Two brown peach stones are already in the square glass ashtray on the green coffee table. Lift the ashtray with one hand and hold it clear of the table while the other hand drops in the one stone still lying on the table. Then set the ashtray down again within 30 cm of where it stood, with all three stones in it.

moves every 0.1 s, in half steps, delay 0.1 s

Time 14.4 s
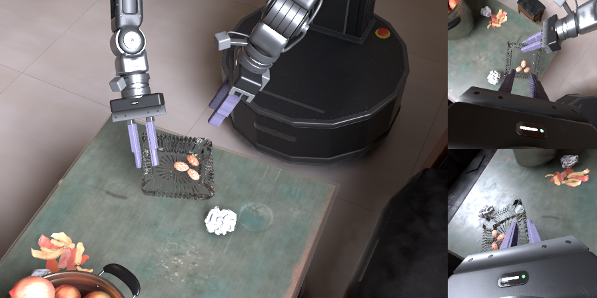C551 R448757449512568428401511494024e448659566 L487722454449586493501509600036e573617509

R494522503499500476500
R492526503501500474500
R494526501501502472500
R496520500499502476500
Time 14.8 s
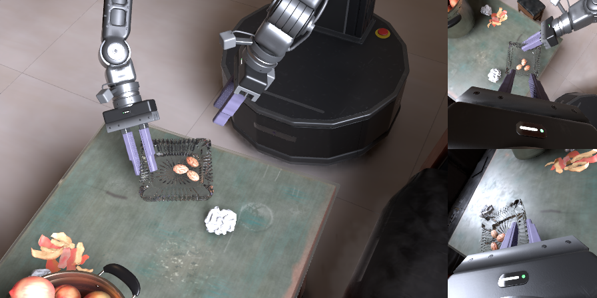C551 R446763449524566429404528494023e448670567 L489721454449586493502509600036e574616509

R496512502500502482500
R498504502499502490500 L502498502
hold
hold
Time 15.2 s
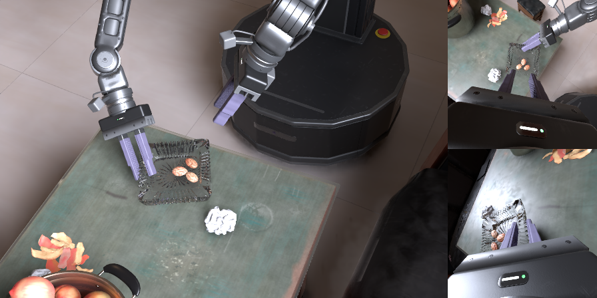C551 R446766449530563428407537495023e451678565 L489721454449586493502509600036e574616509

R500500502500500496515
R502504502500500498500
hold
hold
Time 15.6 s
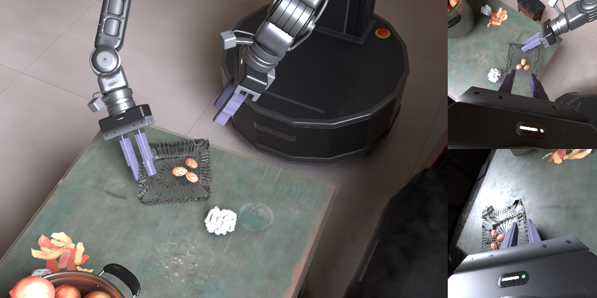C551 R445766449530563428407537495023e451679565 L489721454449586493502509600036e574616509

hold
hold
hold
R496490504
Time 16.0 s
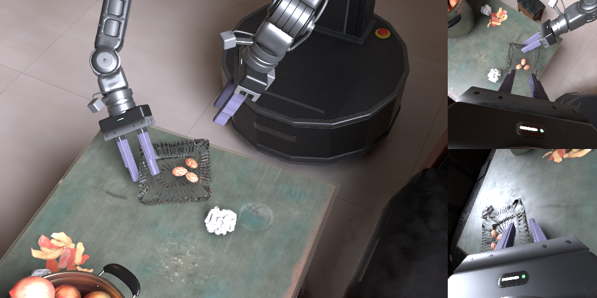C551 R446766449530563428408538495038e451679565 L489721454449586493502509600036e574616509

R489472507
R482448518
R477426531
R476416543500500500500
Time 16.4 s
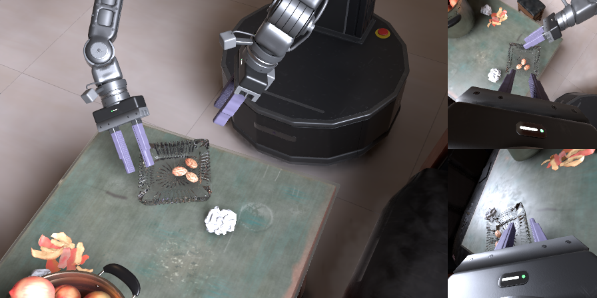C551 R442759452530563428408538495038e448674568 L489721454449586493502509600036e574616509

R481418552
R487432550
R494450541
R499470524
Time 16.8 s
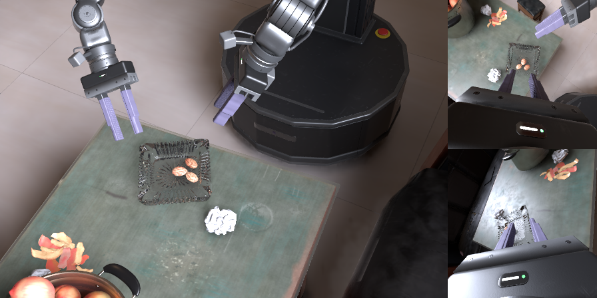C551 R438742463529563428408538495038e438654581 L489721454449586493502509600036e574616509

R501488510
hold
hold
hold
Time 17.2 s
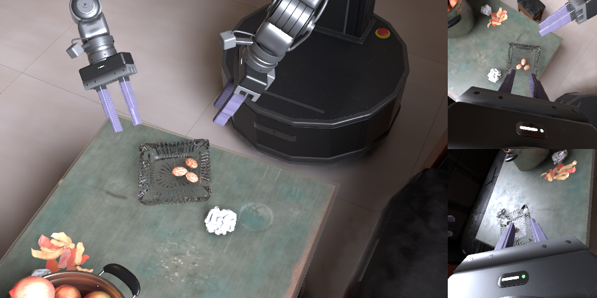C551 R438741464530563428408538495038e438653582 L489721454449586493502509600036e574616509

hold
hold
hold
hold
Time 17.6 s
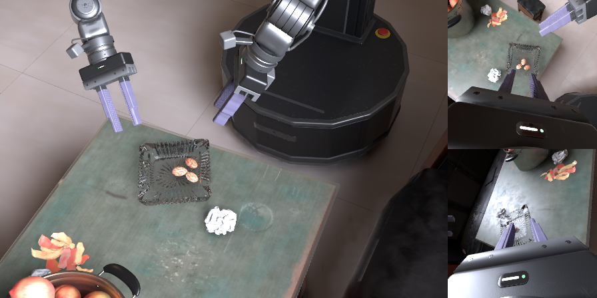C551 R438741464530563428408538495038e438653582 L489721454449586493502509600036e574616509

hold
hold
hold
hold
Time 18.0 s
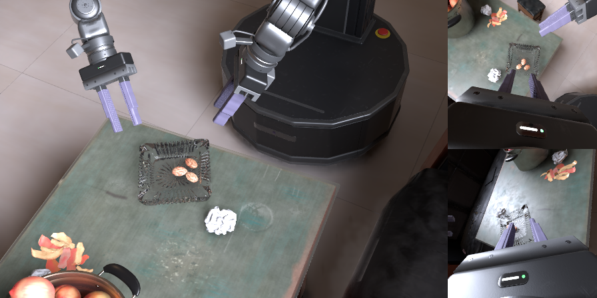C551 R438741464530563428408538495038e438653582 L489721454449586493502509600036e574616509

done
